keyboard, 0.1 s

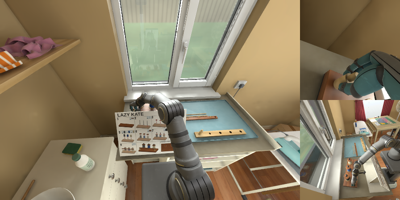R -134 654 547, -3 100 -1, -87 -2 49, 12, tips 13 27 105, 18 53 105, 3 51 105. Base. Camera 717, 0 69 72, 100 0 0

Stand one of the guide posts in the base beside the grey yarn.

> x12
